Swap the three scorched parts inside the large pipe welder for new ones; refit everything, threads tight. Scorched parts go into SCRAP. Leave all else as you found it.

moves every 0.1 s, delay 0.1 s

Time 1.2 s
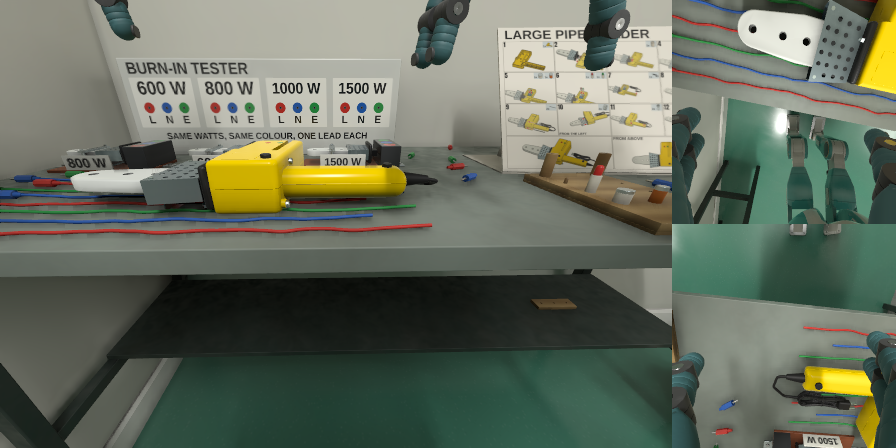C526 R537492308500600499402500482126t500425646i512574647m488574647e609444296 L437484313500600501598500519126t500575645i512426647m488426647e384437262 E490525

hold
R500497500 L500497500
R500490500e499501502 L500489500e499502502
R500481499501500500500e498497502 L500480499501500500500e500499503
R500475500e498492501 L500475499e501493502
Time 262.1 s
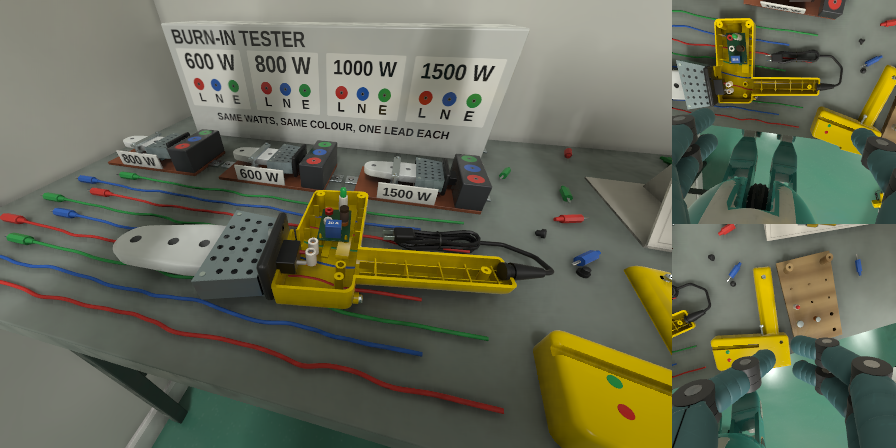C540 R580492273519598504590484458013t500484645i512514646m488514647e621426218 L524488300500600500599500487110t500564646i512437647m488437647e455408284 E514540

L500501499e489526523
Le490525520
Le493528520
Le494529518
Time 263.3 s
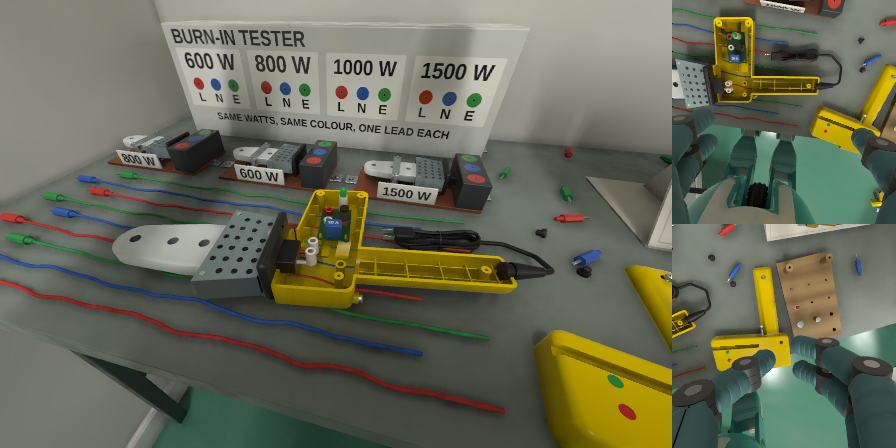C540 R580492272519598503590484458013t500484645i512514646m488514647e622426218 L524488300500600500599500487110t500564646i512437647m488437647e450437301 E514540

L500501500500499500500
L496506499500495498500
L491512498500491497500
L487518497499487496500
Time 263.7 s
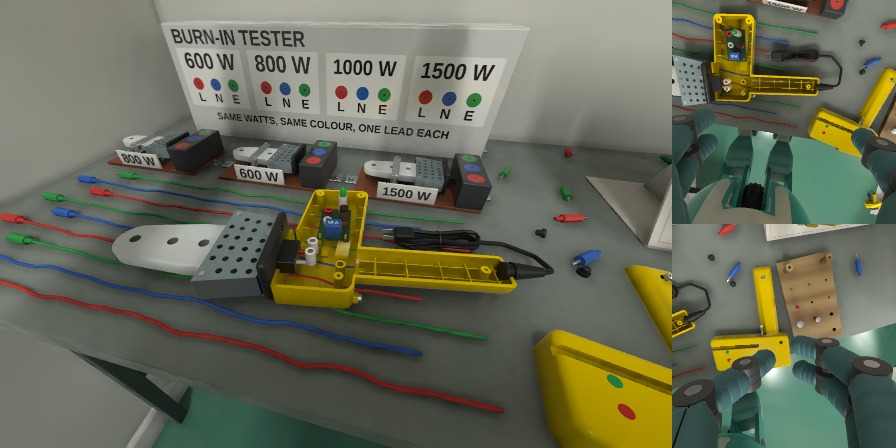C540 R580493273519598503590484458013t500484645i512514646m488514647e621426218 L522491299502600500600498494110t500564646i512437647m488437647e446438302 E514540

L485521496499484495500
L484522496499482494500
R498501501 L485522496499482494500
R489507506 L486522496498482495500
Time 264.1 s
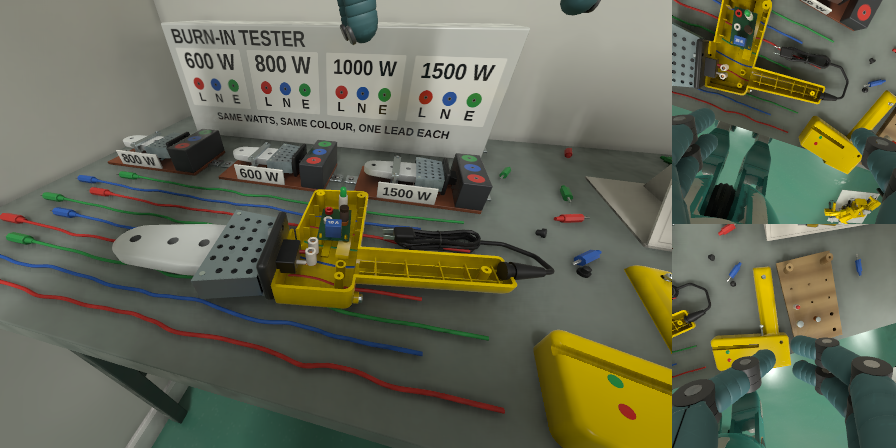C540 R580493273519598503590484458013t500484645i512514646m488514647e621426219 L516500298511599501597489520110t500564646i512437647m488437647e435442304 E514540

R479513513 L487522497497483495500
R469519519 L488522498497483494500
R463523522 L488522497497483494500
R461524523e473502546 L489521497497483495500
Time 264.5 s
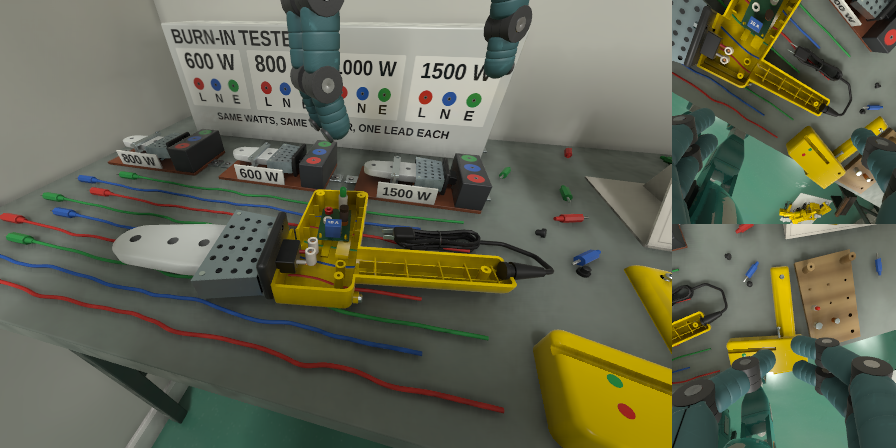C540 R566502282520598503589483458013t500484645i512514646m488514647e614426235 L510511296520598500586482548110t500564646i512437647m488437647e425448304 E514540

R462524523e470503543 L489520497496483495500
R462524523e469507541 L490520498496483494500
R461524523e468511539 L490521498495483494500
R461524523e467513536 L491520498495483495500
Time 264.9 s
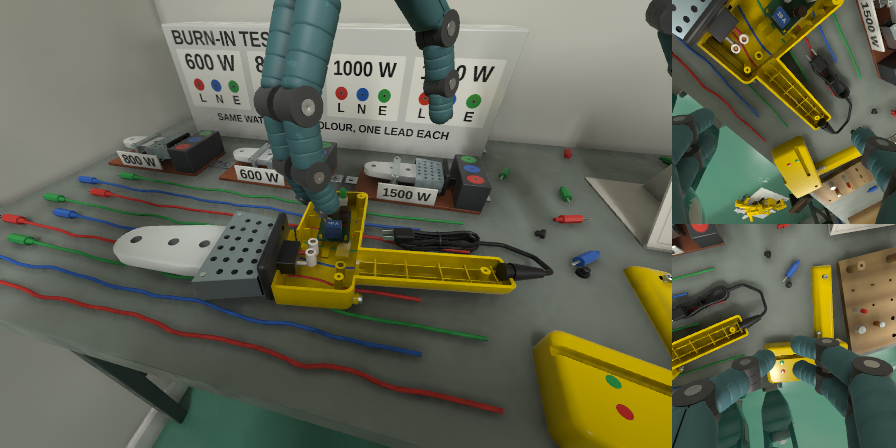C540 R552512289520598503589483458013t500484645i512514646m488514647e602430252 L508520294528596500571479568110t500564646i512437647m488437647e418455302 E514540

R462523523e466514532 L491519500495483495500
R462524523e465517530 L492520500494483494500
R462524523e464518527 L492518500494484494500
R462524523e462519524 L492518500494484495500
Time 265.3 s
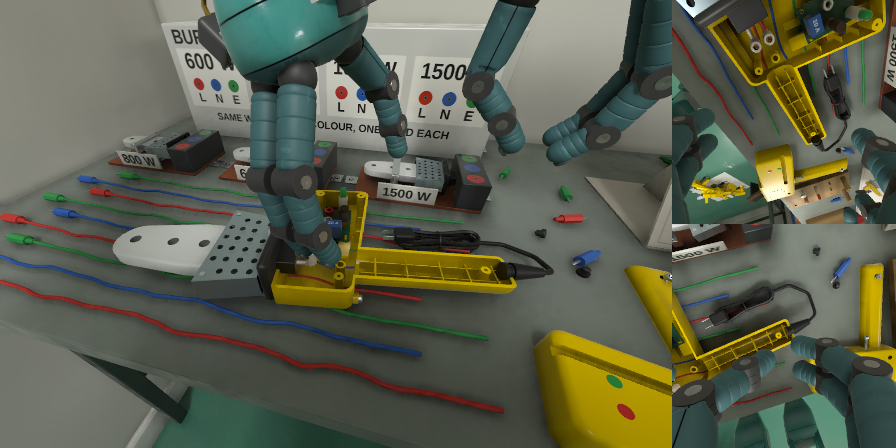C540 R534522301520598503589483458013t500484645i512514646m488514647e584437268 L502528295536593501549481585110t500564646i512437647m488437647e408461301 E514540

R462523523 L492517501494484494500
R462524523500499501500 L493517502493484494500
R461524523 L493517503492484494500
R462523523 L493516504492484494500
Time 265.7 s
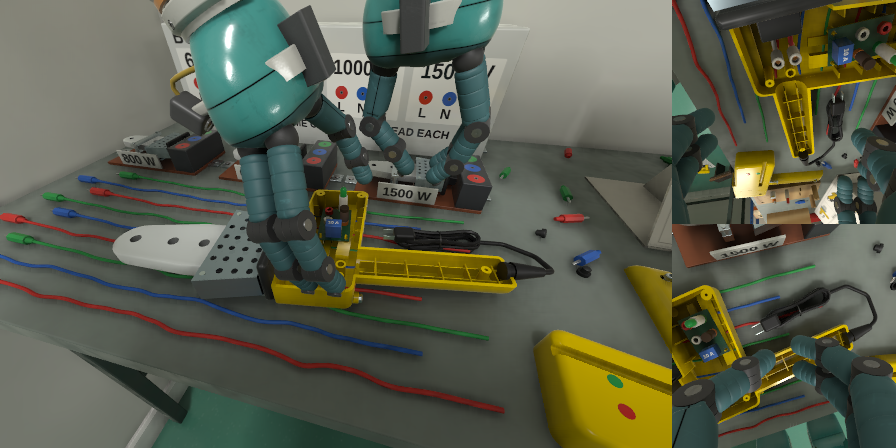C540 R517533311519598503590483459013t500484645i512514646m488514647e566447276 L499535296544590501525487596110t500564646i512437647m488437647e401468298 E514540

R464522522 L493515503493485495500
R471519517 L494512503495489496500
R479513512 L496508502496492497500
R489506507 L498504501
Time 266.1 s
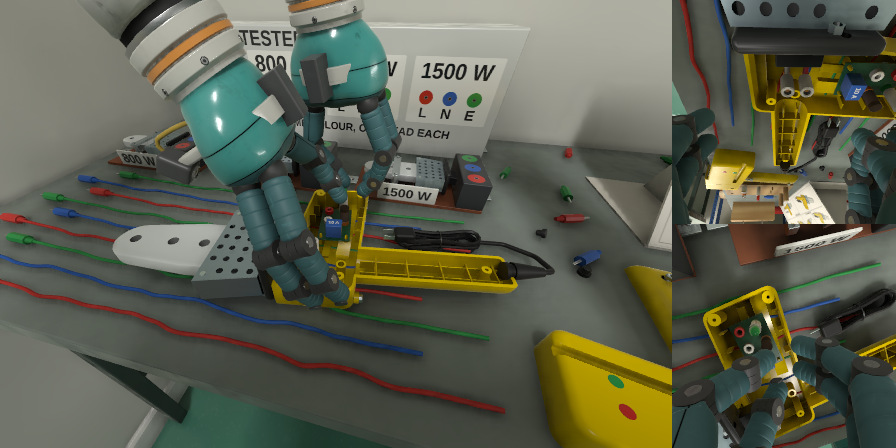C540 R503541319519598503590484459013t500484645i512514646m488514647e550457278 L497541297550587501505495600110t500564646i512437647m488437647e396473294 E514540

L500501500499499500500
hold
R501500500
hold
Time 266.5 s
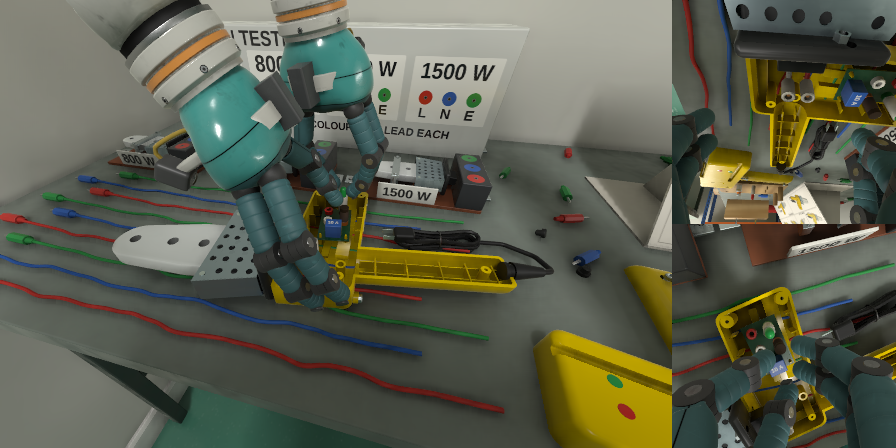C540 R503541320519598503590484459013t500484645i512514646m488514647e549457278 L497541297550587501505496600110t500564646i512437647m488437647e396473294 E514540

hold
L500500500
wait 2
L498509500500501500500
L497517501500502499500
L496519500500502499500
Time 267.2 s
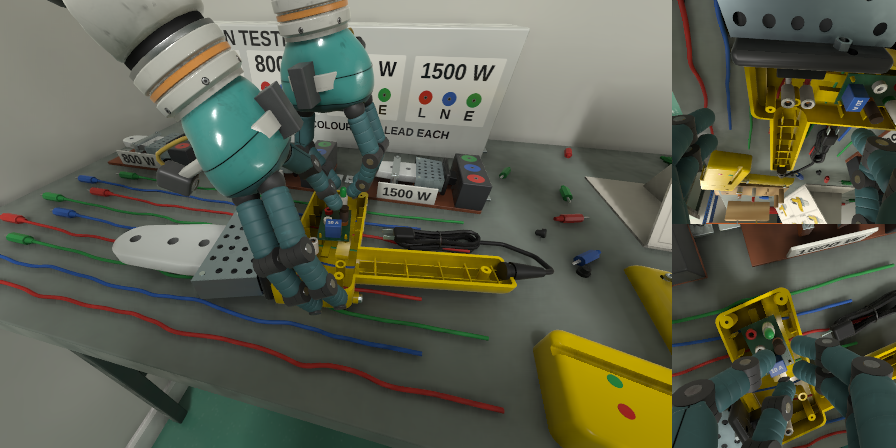C540 R503541320519598503590484459013t500484645i512514646m488514647e549457278 L496545298550586500507496600110t500564646i512437647m488437647e395475294 E514540

R501500501t500501500m500499500 L496517500e500506499
R501504501 L497514499500501500500
R501509501 L498511499
R501511501500501500500 L497514498t500499500
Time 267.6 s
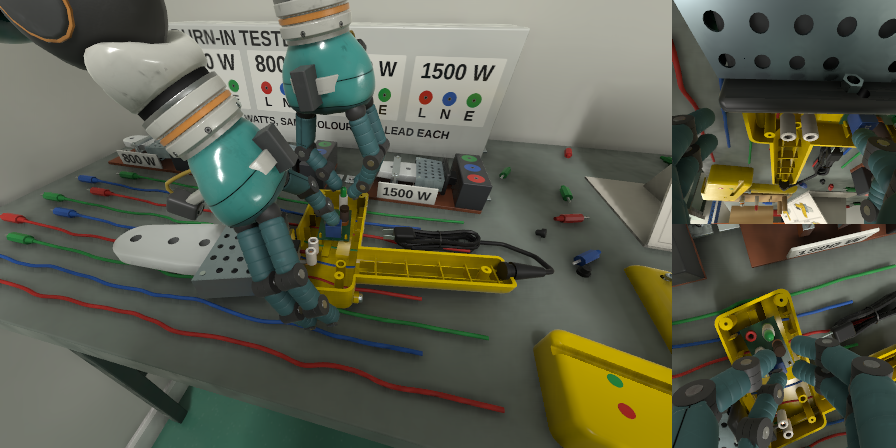C540 R503543320519598503590484459011t500485645i512514646m488514647e549458278 L495549297551586501509494599112t500566645i512437647m488437647e395477293 E514540

R501510502 L496516498
R501506502 L496515499t500496501
R500502502
R500500502 L496513501t500494502
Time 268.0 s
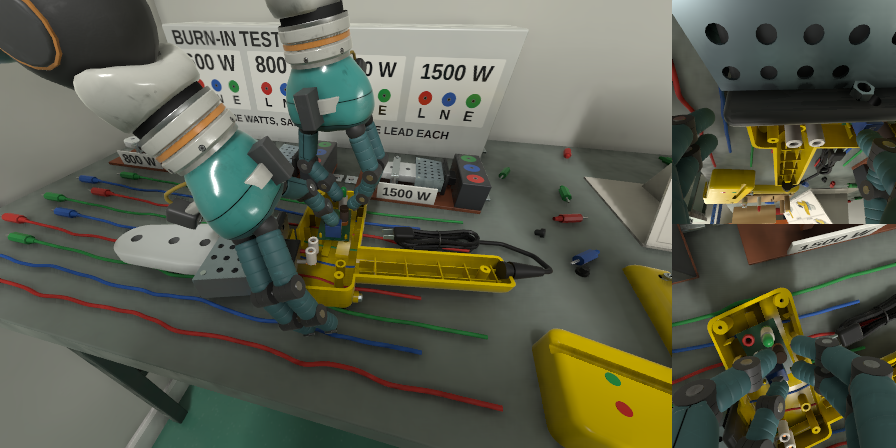C540 R505546319519598504590484460011t500485645i512514646m488513647e551461278 L497551296552585505508489599114t500568644i512437647m488437647e396479290 E514540

Lt500493503
Lt500493503
Lt500492503
R500499503 Lt500492503
Lt500491503
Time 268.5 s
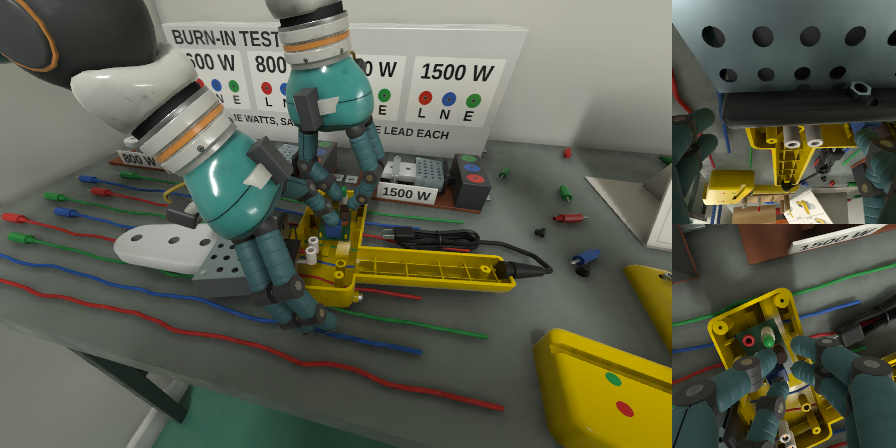C540 R505546319519598504590484460011t500485645i512514646m488513647e551461278 L497550296553585505508489599112t500567645i512437647m488437647e396479290 E514540

R500499503
Lt500491502
Lt500491502
Lt500490502
R500501501
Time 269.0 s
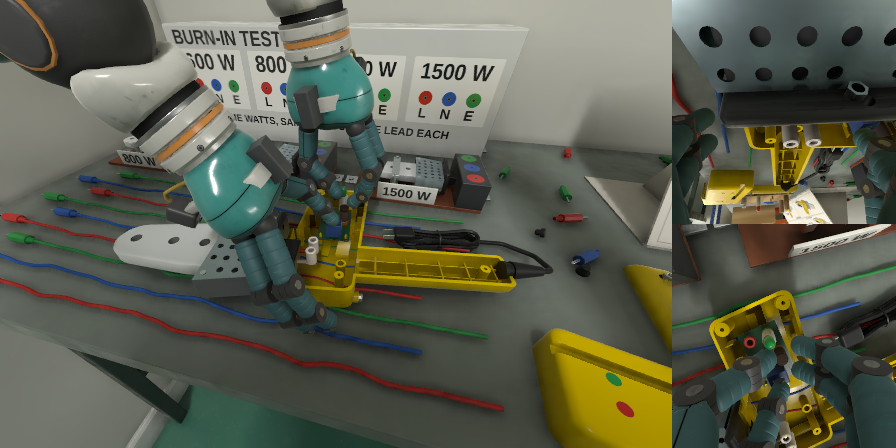C540 R505546320519598504590484460011t500485645i512514646m488513647e551461278 L497550297553585506508489599111t500565645i512437647m488437647e395479290 E514540

R500504501
R500507501501499500500 Lt500490502
R500507501
R500506501500500500500
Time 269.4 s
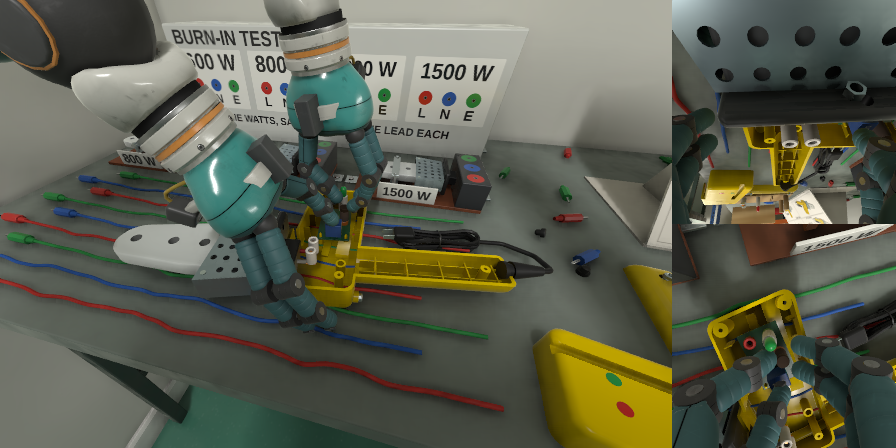C540 R505549319519598505590484460011t500485645i512514646m488513647e551462278 L497550297553585506508489599111t500565645i512437647m488437647e395479290 E514540

R500506502
R500507502 Lt500490503
R500507502 Lt500489503
R500505502t500499500
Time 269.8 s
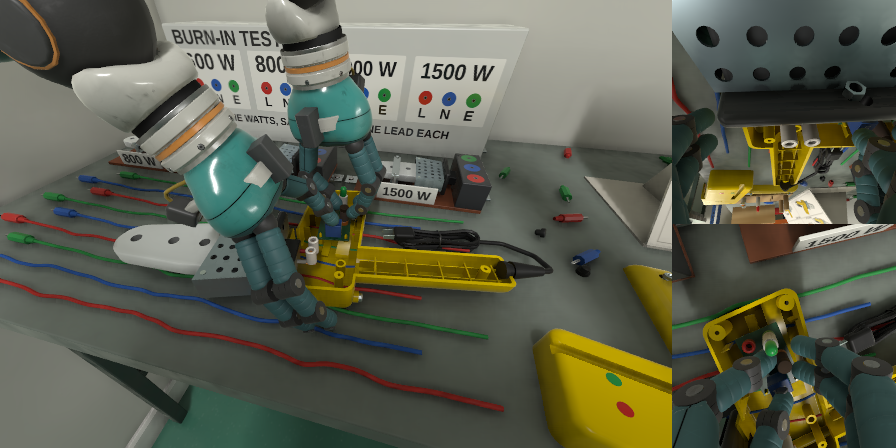C540 R505551320519598504590484460011t500485645i512514646m488513647e550464278 L497550297553585506508489599111t500565645i512437647m488437647e395479290 E514540

hold
R500501501
Lt500489502
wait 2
Lt500489502
R500501501
Lt500489502
hold
Rt500501501
R500501501
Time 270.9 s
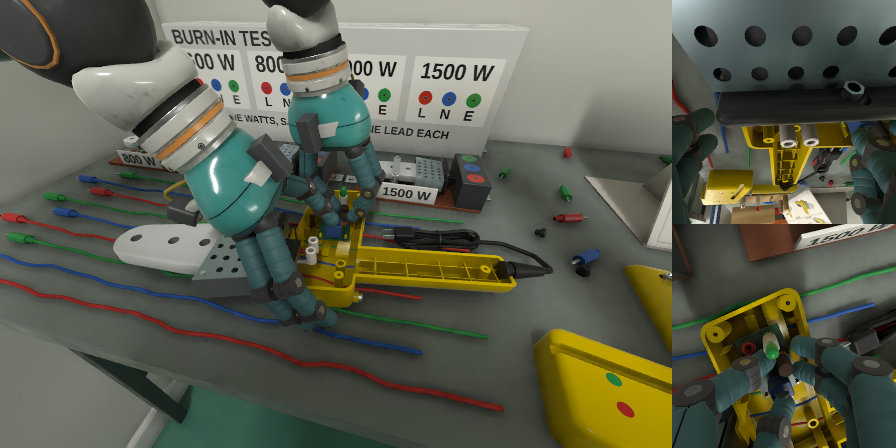C540 R505552319519598504590484460012t500485646i512514646m488513647e550464278 L497550297553585506508489599110t500564645i512437647m488437647e395479290 E514540

Rt500504500i500497500m500496500
Rt500506499i500496500m500495500 Lt500489502
Rt500507499i500496500m500495500
Ri500496500m500500499
Rt500500499i500496500
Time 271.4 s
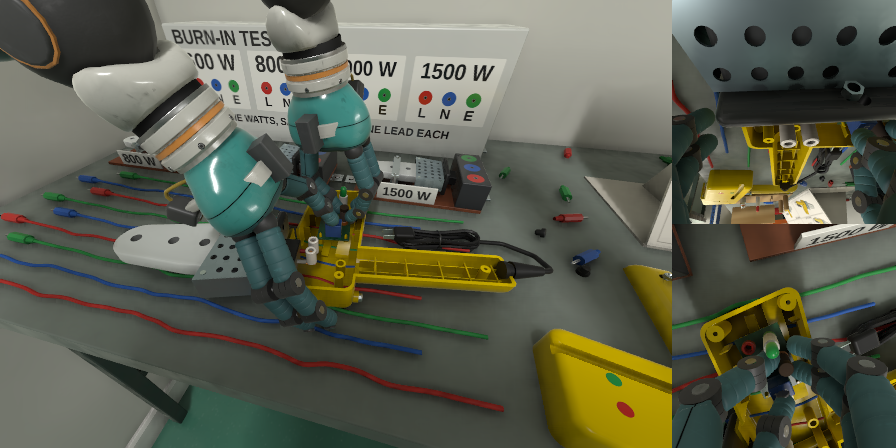C540 R505552319519598504590484460005t500489646i512510646m488512647e550464278 L497550297553585506508489599110t500564645i512437647m488437647e396479290 E514540

Rt500500499i500496500m500500499
Ri500495500
Rt500508497i500497498m500495498
Rt500515494i500493496m500490496
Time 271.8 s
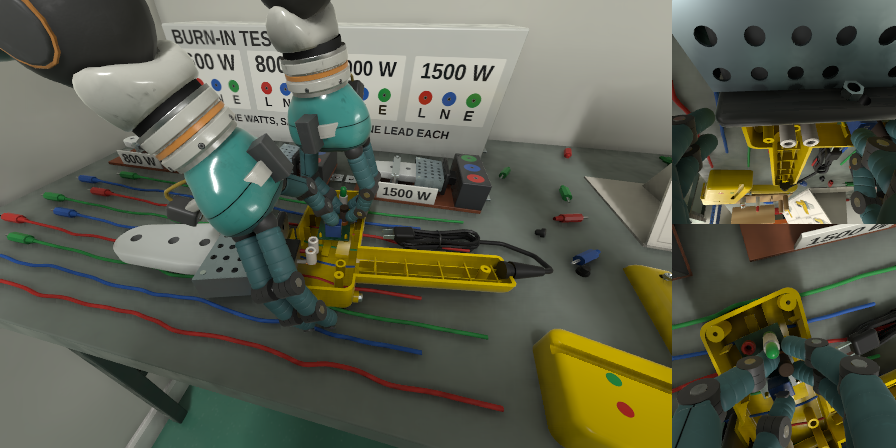C540 R505552319519598504590484460004t500488646i512505646m488512646e550464278 L497550297553585506508489599110t500564645i512437647m488437647e396479290 E514540

Rt500519491i500491494m500486494
Rt500515493i500494497m500488495
Rt500515493i500494497m500487495
Ri500493497m500486494
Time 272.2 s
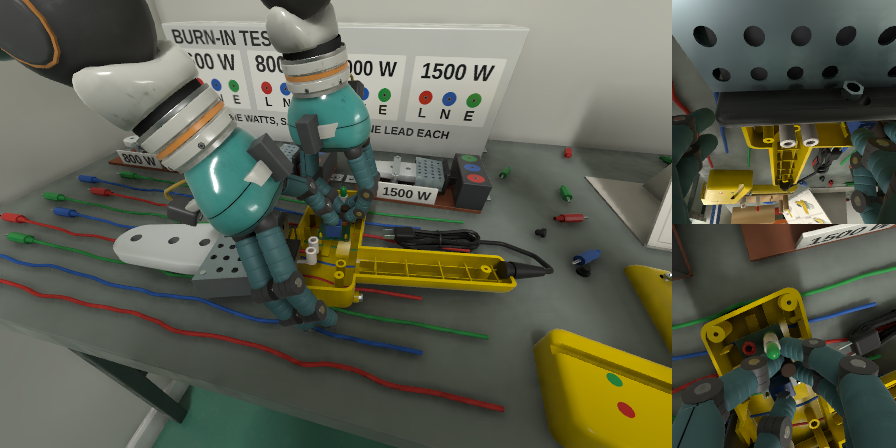C540 R505552319519598504590484460000t500491645i512503644m488512646e550464278 L497550297553585506508489599110t500564645i512437647m488437647e396479290 E514540

hold
hold
R500498501 Lt500489503
R499496502
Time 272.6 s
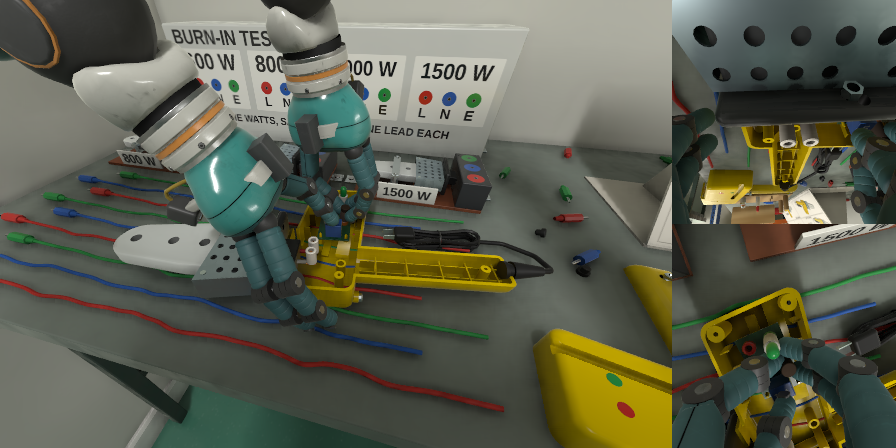C540 R505552319519598504590484460000t500491645i512503645m488512646e550464278 L497550297553585506508489599110t500564645i512437647m488437647e396479290 E514540

R499496502
hold
hold
R499494502t500522487i500488493m500479490 Lt500489502
R499493502t500524485i500485491m500477488
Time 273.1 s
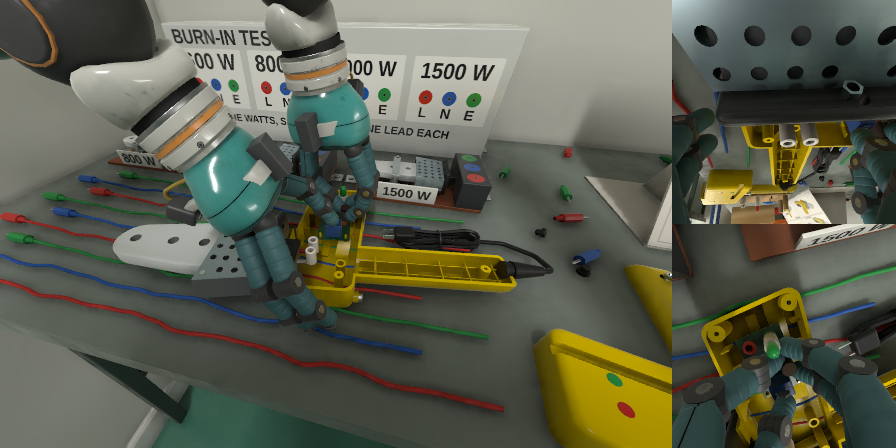C540 R503550321519598504590484459000t500494644i512503645m488513647e548464279 L495550298553585505509489599110t500564646i512437647m488437647e393478292 E514540

R499494502t500524485i500484491m500475487
Rt500521487m500472486
Rt500520489
hold
Rt500517491i500488494m500476489 Lt500489502
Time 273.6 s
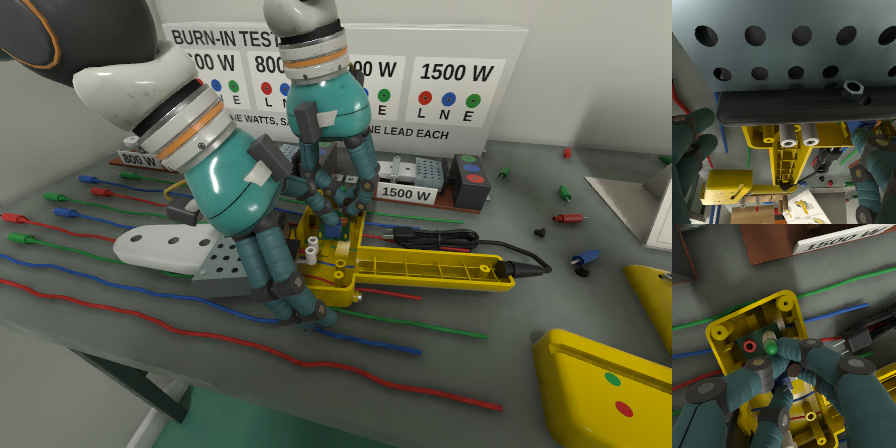C540 R505549320519598504590484460000t500496643i512501644m488515647e550463278 L497550297553585506507489599110t500564646i512437647m488437647e395479290 E514540

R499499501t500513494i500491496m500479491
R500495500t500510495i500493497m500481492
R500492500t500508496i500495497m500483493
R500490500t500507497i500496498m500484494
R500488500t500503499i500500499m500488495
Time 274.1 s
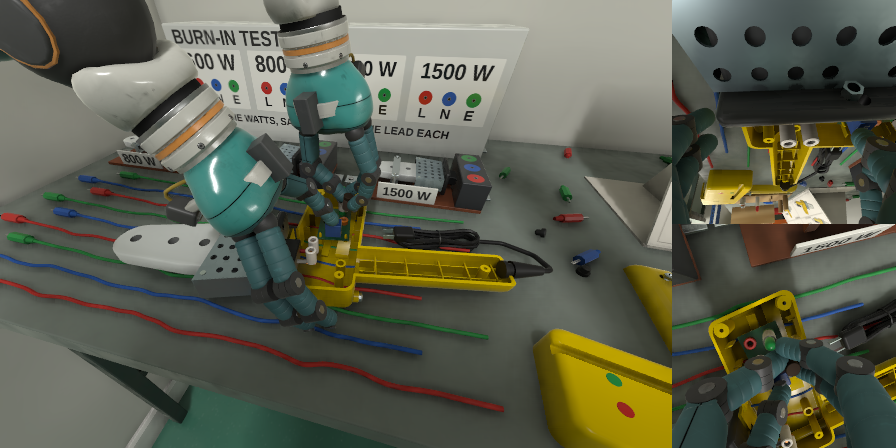C540 R505546320519598505590485460000t500494644i512501644m488514647e551460278 L497550297553585506508489599110t500564646i512437647m488437647e395479290 E514540

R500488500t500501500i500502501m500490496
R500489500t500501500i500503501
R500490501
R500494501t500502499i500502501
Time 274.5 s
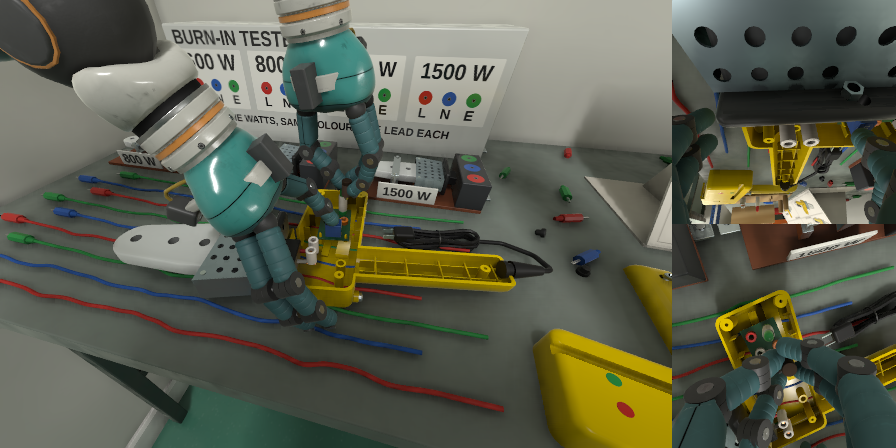C540 R505540319519598505590485460000t500491646i512503645m488513647e552457278 L497550297553585506508489599110t500564646i512437647m488437647e395479290 E514540

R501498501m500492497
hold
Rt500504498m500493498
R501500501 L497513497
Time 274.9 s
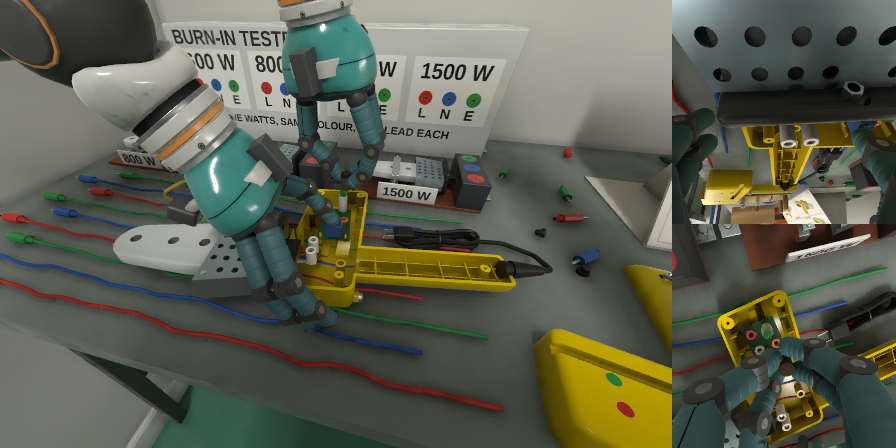C540 R505539319519598504590484460001t500490646i512504645m488512646e552456278 L497550297553585506508489599110t500564646i512437647m488437647e395479290 E514540

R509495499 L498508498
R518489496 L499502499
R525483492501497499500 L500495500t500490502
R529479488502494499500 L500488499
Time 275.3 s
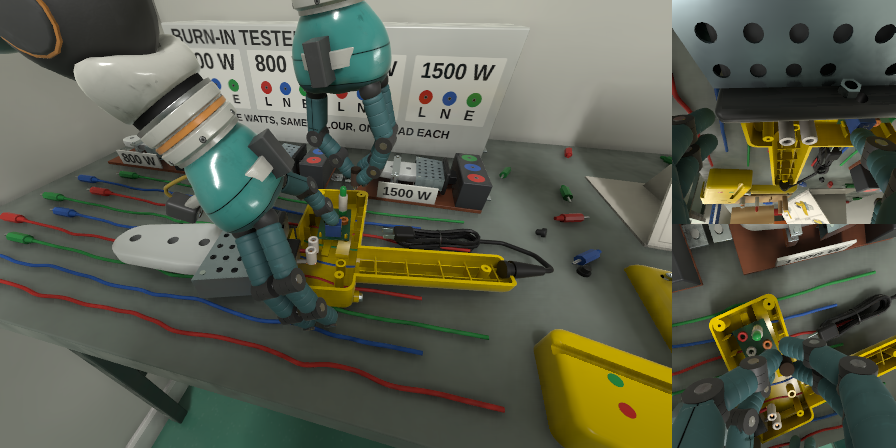C540 R510534318519598505590484460001t500490646i512504645m488512647e558451278 L495548298551586502509493599105t500559647i512437647m488437647e394477293 E514540

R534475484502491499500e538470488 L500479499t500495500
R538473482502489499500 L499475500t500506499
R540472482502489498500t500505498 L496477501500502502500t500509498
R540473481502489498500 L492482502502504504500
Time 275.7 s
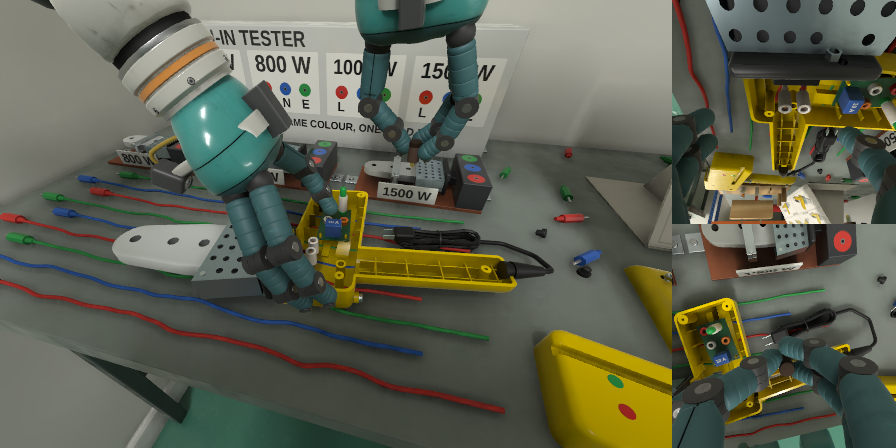C540 R527522311520597513595484474001t500490646i512504645m488512647e576438271 L494539298550587500510495599105t500560647i512437647m488437647e393470293 E514540

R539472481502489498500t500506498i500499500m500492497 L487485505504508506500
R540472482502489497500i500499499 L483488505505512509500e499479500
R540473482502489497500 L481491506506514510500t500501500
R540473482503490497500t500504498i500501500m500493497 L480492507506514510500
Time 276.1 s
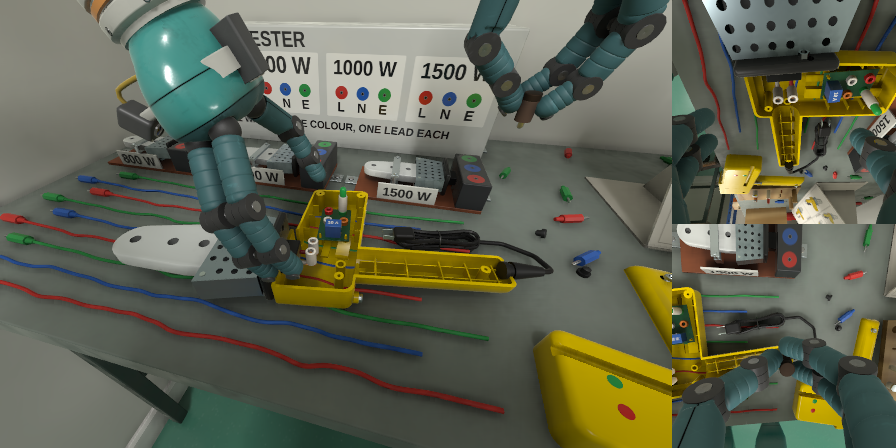C540 R542510304520596519598482488000t500490646i512503645m488512647e595429258 L488533300541591500524489597109t500563645i512437647m488437647e392462292 E514540

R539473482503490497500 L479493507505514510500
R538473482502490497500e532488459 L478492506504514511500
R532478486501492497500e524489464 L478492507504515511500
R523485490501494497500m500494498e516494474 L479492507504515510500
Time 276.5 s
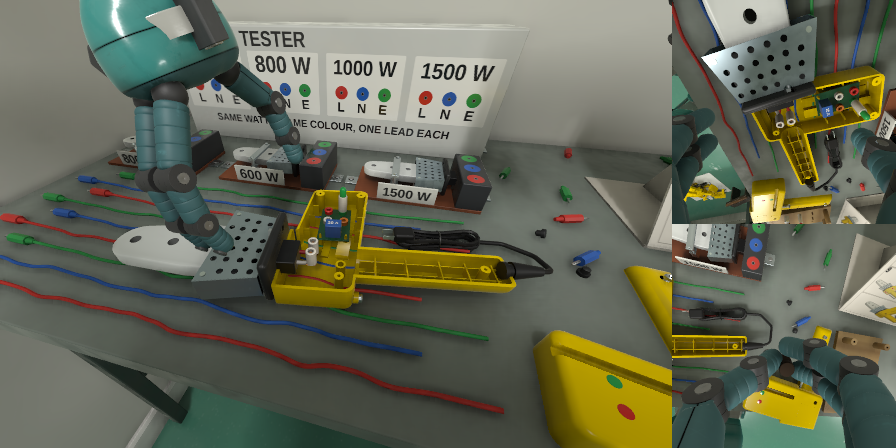C540 R559498296520594527598479502001t500490646i512504645m488512646e609423240 L478529303526597500546488588110t500564646i512437647m488437647e391456291 E514540

R511493495e509499487 L479493507503515510500
R503498499 L479492507502515510500
L479493507501514510500
L480493506501514510500
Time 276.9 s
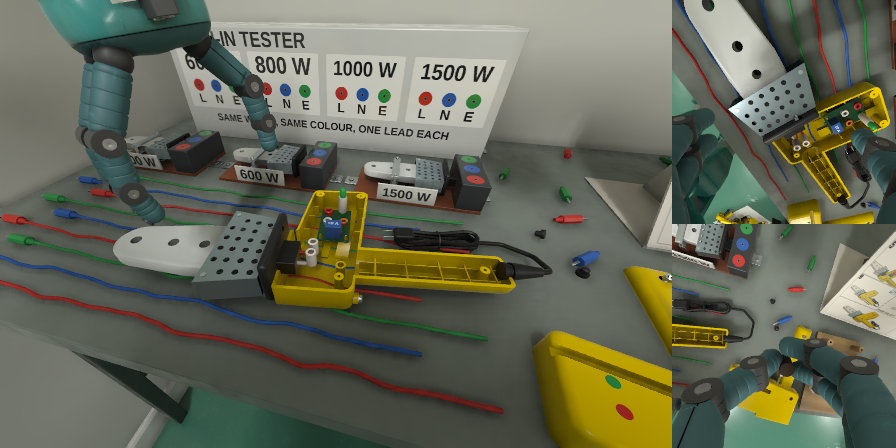C540 R565496293521594529597477505001t500490646i512504645m488512647e613423235 L470526304511599500566493574110t500564646i512437647m488437647e393453289 E514540

L484494505501511508500
L489496503500508506500
L495499502500504503500
L499500501
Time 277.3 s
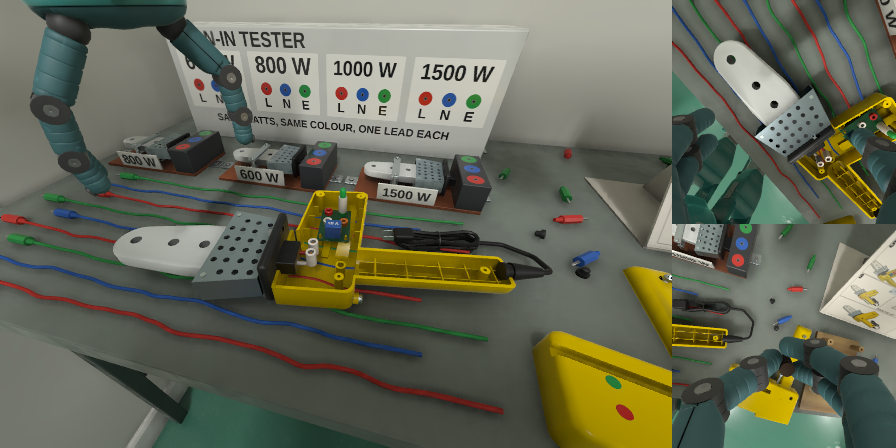C540 R565496293521594528597477505001t500490646i512504645m488512647e612423235 L464524306500600500577500563110t500564646i512437647m488437647e393451289 E514540

hold
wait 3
R500500499
hold
hold
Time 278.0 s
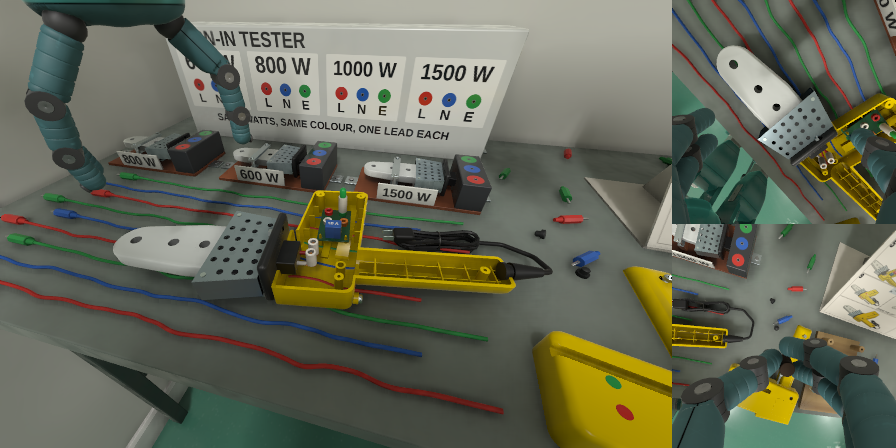C540 R565496292521594528597477505001t500490646i512504645m488512647e613423235 L464524306500600500577500563110t500564646i512437647m488437647e393451289 E514540

R500501500
hold
hold
B500498500
B500495500
